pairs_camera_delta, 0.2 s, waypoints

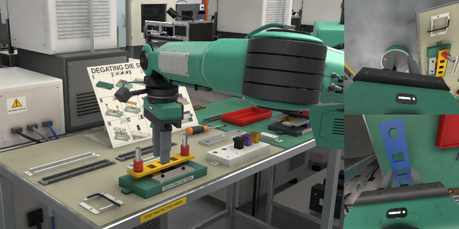R 409 -97 2084, 0 96 26, -68 19 -71, 48. L -23 86 963, -1 96 26, -36 -25 90, 35. Base. Camera 522, 1 -96 -27

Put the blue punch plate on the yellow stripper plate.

R: position x=-4 y=-44 z=-21 rotation rx=+0.0 ry=-1.1 rz=+0.2 grip=-10 | L: position x=+0 y=+0 z=+0 rotation rx=+0.1 ry=+0.0 rz=-0.1 | base forward=+0 left=+0 turn_left=+0.0
